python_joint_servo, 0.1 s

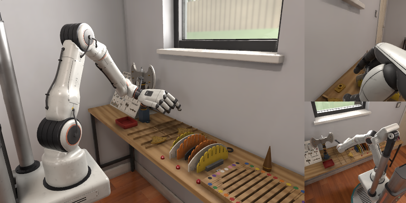R joints -35 20 116 125 -84 15, 651 112 162, 66 -19 -73, 15 -92 37, 40, tips 21 24 176, 22 109 178, 9 62 105, -14 57 94, -30 55 85. Torso joints 369. Base. Camera -50 -785 555, 51 81 -29, 84 -55 -4
arm.servo_j([-0.616, 0.349, 2.016, 2.190, -1.468, 0.265])
arm.gripper.move(0.040)
arm.move_thumb(0.021, 0.024, 0.176)
arm.move_index(0.022, 0.109, 0.178)
arm.move_middle(0.009, 0.062, 0.105)
arm.move_ring(-0.014, 0.057, 0.094)
arm.move_little(-0.030, 0.055, 0.085)
torso.move(0.369)
base.move(0.000, 0.000, 0.000)

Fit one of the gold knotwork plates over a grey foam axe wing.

arm.servo_j([-0.543, 0.407, 1.921, 2.286, -1.377, 0.167])
arm.move_thumb(0.022, 0.024, 0.176)
arm.move_little(-0.029, 0.055, 0.085)
